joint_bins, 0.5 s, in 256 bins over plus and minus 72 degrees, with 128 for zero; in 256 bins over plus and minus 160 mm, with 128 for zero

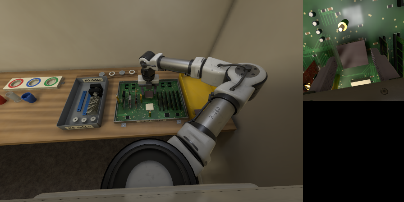R joints 55 100 -101 112 -85 77 54, 702 -5 860, 0 0 -100, 2 -100 0, 62. Torso joints 628. Base. Head -2 54. Camera 243 -3 1410, 58 -2 -81, -4 -100 0

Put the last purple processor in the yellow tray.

128 127 126 128 127 127 128 50 128 128 128 128 128 128
